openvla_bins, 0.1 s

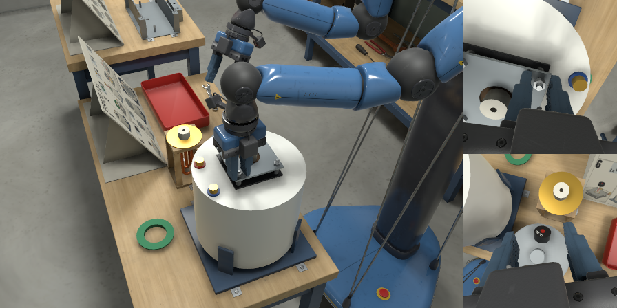R -32 -190 1176, -36 88 30, -74 -47 48, 56. L 16 35 950, -1 72 69, -89 31 -34, 21. Base. Camera 1691, 1 -72 -69

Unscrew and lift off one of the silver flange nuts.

128 128 128 128 128 128 151 129 128 128 129 160 158 56 128 128 128
